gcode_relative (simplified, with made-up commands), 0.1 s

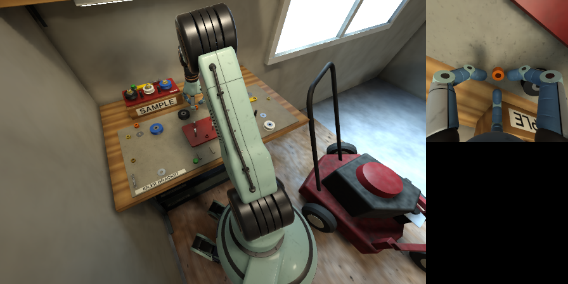R 378 -396 24, 0 0 -100, 59 81 0, 39, tips 0 -28 132, 23 14 133, -23 14 133. Base. Camera 10 144 574, 27 -54 -80, -90 -44 0

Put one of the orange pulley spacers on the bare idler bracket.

G91 G1 X0.0 Y-0.1 Z-2.3 A0.0 B0.0 C0.0 S39.2
